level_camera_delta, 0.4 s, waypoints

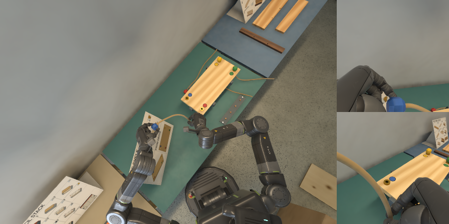R -10 1025 285, -47 86 18, 28 -4 96, 0, tips 15 38 125, 17 53 126, 7 44 72, -9 40 63, -21 39 57. L -182 844 208, 44 70 57, 80 -1 -60, 13, tips 15 -27 124, 15 -65 125, 7 -45 62, -10 -43 56, -22 -42 51. Base. Camera 2162, -12 94 32, 99 13 0

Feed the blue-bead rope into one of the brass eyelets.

R499407543487513505500t503527487i505473486m500500495r500500495l500501497 L485477516496494503487t503474491i504525490m500500500r500501500l501501501 B500500500
